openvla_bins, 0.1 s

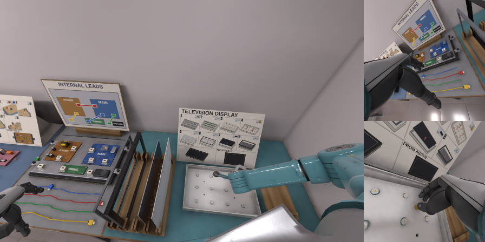R 255 287 729, -1 71 70, 62 -55 56, 12, tips 14 34 123, 23 61 126, 6 62 126. L -448 266 449, 0 71 70, 35 66 -67, 96, tips 15 12 123, 21 -106 124, 4 -106 125. Base. Head -20 45. Camera 751, 0 -71 -70

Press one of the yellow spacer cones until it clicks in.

128 127 127 128 128 128 40 128 128 129 128 128 128 128 128 128 128 128 128 128 128 128 255 128 128 128 128 128 128 128 128 128 128 128 128 128 128
